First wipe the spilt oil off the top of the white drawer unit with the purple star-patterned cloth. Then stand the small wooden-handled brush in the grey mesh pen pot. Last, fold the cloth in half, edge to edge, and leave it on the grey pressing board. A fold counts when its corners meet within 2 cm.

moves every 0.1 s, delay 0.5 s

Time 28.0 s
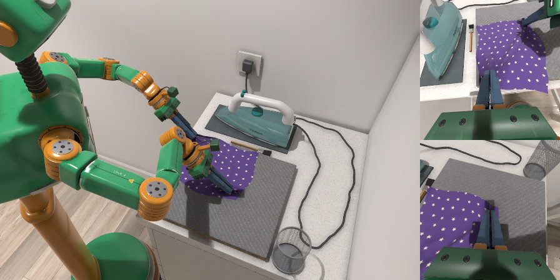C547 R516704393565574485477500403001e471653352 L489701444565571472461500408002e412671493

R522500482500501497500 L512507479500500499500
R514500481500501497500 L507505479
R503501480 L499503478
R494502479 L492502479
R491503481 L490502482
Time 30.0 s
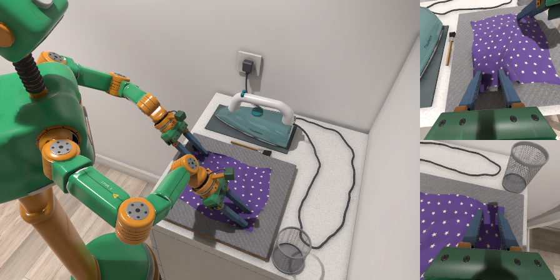C547 R527706371569571482474501403033e464651338 L496706424565570471460500408040e423676478

L500499501
R500501501
R498497502501499500504 L503499502500499500492
R493485508506496501500 L518498510501499499500
R489472513511494503504 L535496517501499497491
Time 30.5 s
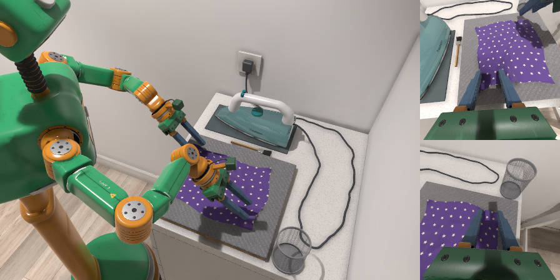C547 R528696371568571482474500403034e464647336 L494698427565570472460500408040e424673481

R489467516513493505500 L543496521501499497500
R489468517514492505500 L542497523501499497497
R489471517514492505500 L535499524501499497500
R488473516514493505504 L526502524501499497500
R488476516513493505500 L520505525501499498500
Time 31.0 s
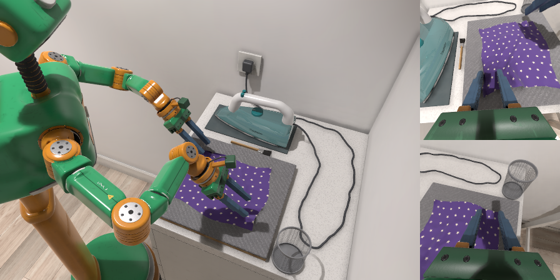C547 R526692373568573489478506403042e463646335 L500697430566570473461501408024e425671480

R488479515512493504500 L515507523
R492487510508496503500 L508505515
R497495504 L502501506501499499497
L499500502501499499497
hold
